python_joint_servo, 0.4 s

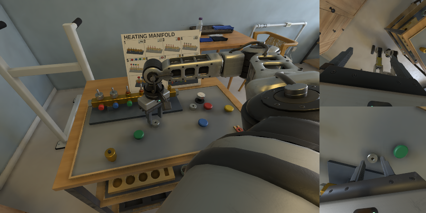R joints 62 73 -75 117 -102 84 48, 366 -318 856, 0 0 -100, 8 100 0, 44. L joints -25 125 38 116 122 -83 43, 364 275 1073, 0 0 -100, 0 -100 0, 110. Torso joints 393. Base. Head -47 43. Camera 97 -60 1271, 50 -53 -69, -73 -69 0
right.servo_j([1.090, 1.270, -1.308, 2.037, -1.781, 1.460, 0.843])
right.gripper.move(0.044)
left.servo_j([-0.438, 2.188, 0.664, 2.017, 2.128, -1.453, 0.747])
left.gripper.move(0.110)
torso.move(0.393)
base.move(0.000, 0.000, 0.000)
head.move(-0.814, 0.756)

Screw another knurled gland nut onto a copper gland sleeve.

right.servo_j([1.070, 1.267, -1.318, 2.030, -1.799, 1.435, 0.848])
